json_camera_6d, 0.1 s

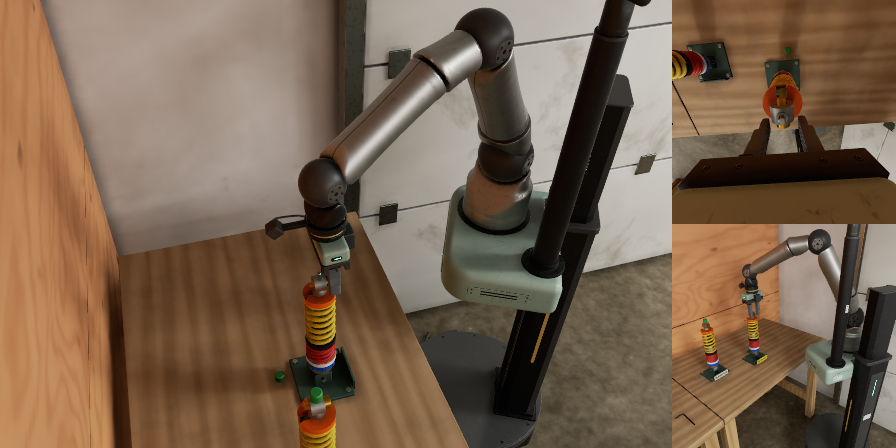R -10 99 1197, 5 73 68, -29 -64 71, 40. Base. Camera 1168, 0 -74 -67
{"arm": {"position": [-0.010, 0.099, 1.197], "rotation": [-0.957, 0.229, -0.177, -0.285, -0.641, 0.712], "gripper": 0.040}, "base": [0.000, 0.000, 0.000]}

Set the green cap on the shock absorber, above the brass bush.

{"arm": {"position": [-0.007, 0.097, 1.195], "rotation": [-0.952, 0.240, -0.189, -0.302, -0.638, 0.709], "gripper": 0.040}, "base": [0.000, 0.000, 0.000]}
